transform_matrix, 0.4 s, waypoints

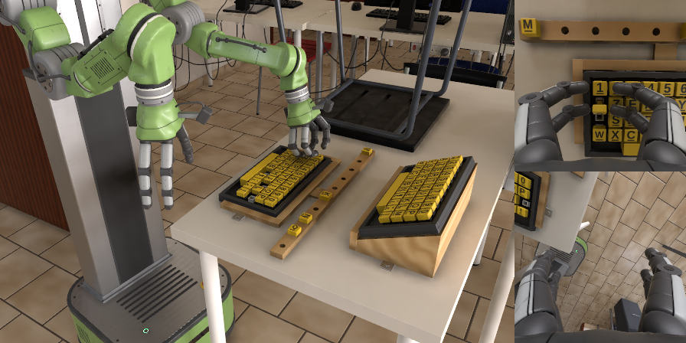R 479 -197 210, 1 2 -100, 57 -82 -1, 126, tips 18 -74 147, 18 74 147, -18 74 147, -18 -74 147. L 451 288 38, 32 5 -95, 13 -99 0, 29, tips 18 23 130, 18 -22 131, -18 -22 130, -18 22 131. Base. Camera 1092 -634 653, -58 63 -51, 75 66 -4
right matrix: 0.820 0.573 0.009 0.479 0.572 -0.820 0.016 -0.197 0.017 -0.008 -1.000 0.210; gripper: 0.126; thumb: 0.018 -0.074 0.147; index: 0.018 0.074 0.147; middle: -0.018 0.074 0.147; ring: -0.018 -0.074 0.147
left matrix: 0.937 0.133 0.323 0.451 0.124 -0.991 0.046 0.288 0.326 -0.003 -0.945 0.038; gripper: 0.029; thumb: 0.018 0.023 0.130; index: 0.018 -0.022 0.131; middle: -0.018 -0.022 0.130; ring: -0.018 0.022 0.131
base: 0.000 0.000 0.000

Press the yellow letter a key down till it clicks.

right matrix: 0.820 0.573 0.009 0.479 0.572 -0.820 0.017 -0.197 0.017 -0.008 -1.000 0.210
left matrix: 0.937 0.133 0.324 0.451 0.124 -0.991 0.047 0.289 0.328 -0.003 -0.945 0.051; gripper: 0.019; thumb: 0.018 0.018 0.130; index: 0.018 -0.017 0.131; middle: -0.018 -0.017 0.130; ring: -0.018 0.017 0.131
